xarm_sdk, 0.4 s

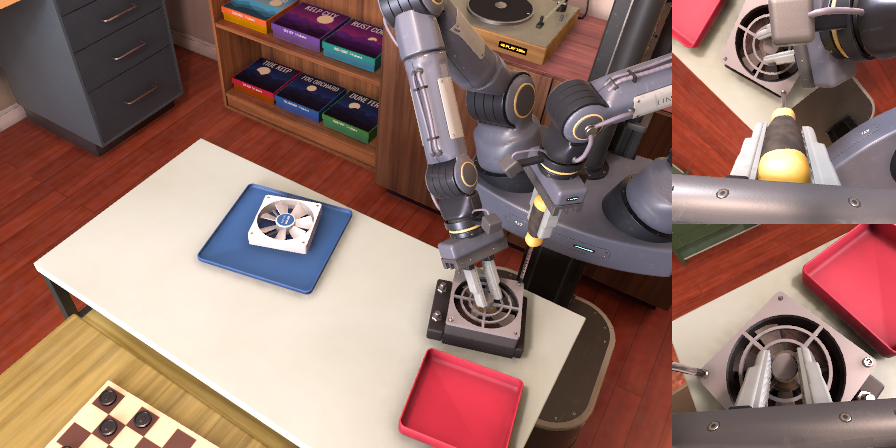R 440 -56 82, 31 56 -77, 87 -49 0, 24. L 372 -19 228, -1 0 -100, -75 -66 0, 31. Base. Camera 1164 60 963, -60 -36 -72, -51 86 0
right.set_servo_cartesian([440.4, -56.1, 82.0, -180.0, -40.0, 60.7])
right.set_gripper_position(183)
left.set_servo_cartesian([371.6, -18.6, 228.0, 179.8, 0.3, -48.7])
left.set_gripper_position(236)
base.move(0.0, 0.0, 0.0)

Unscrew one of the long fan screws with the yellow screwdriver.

right.set_servo_cartesian([440.0, -56.2, 80.4, -180.0, -39.8, 60.8])
right.set_gripper_position(77)
left.set_servo_cartesian([373.2, -17.7, 228.1, 179.5, -0.1, -99.2])
left.set_gripper_position(126)
base.move(0.0, 0.2, 0.0)
